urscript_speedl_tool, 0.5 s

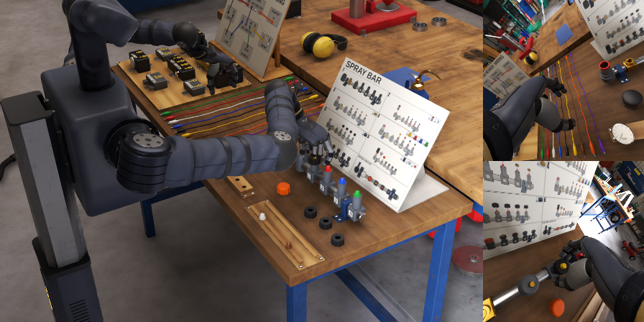R 157 1033 1574, 0 100 0, 90 0 -45, 43, tips 15 18 125, 23 76 125, 6 76 125, -10 41 65, -21 39 59. L -103 923 1824, 0 100 0, -80 0 -61, 60, tips 15 -9 124, 24 -84 125, 6 -85 126, -10 -40 66, -21 -39 60. Base. Camera 1985, -3 55 84, 100 5 0

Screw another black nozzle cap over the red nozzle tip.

speedl(in_tool([0.000, -0.001, -0.029, 0.00, 0.00, -0.08]), a=5) # right
rq_move(137) # right
set_thumb([0.000, 0.000, 0.000]) # right
set_index([0.000, 0.000, 0.002]) # right
set_middle([0.000, 0.002, 0.000]) # right
set_ring([0.000, 0.000, 0.000]) # right
set_little([0.000, 0.000, 0.000]) # right
speedl(in_tool([0.000, 0.000, 0.000, 0.00, 0.00, 0.00]), a=5) # left
rq_move(95) # left
set_thumb([0.000, 0.000, 0.000]) # left
set_index([0.000, 0.000, 0.000]) # left
set_middle([0.000, 0.000, 0.000]) # left
set_ring([0.000, 0.000, 0.000]) # left
set_little([0.000, 0.000, 0.000]) # left
set_base([0.000, 0.000, 0.000])
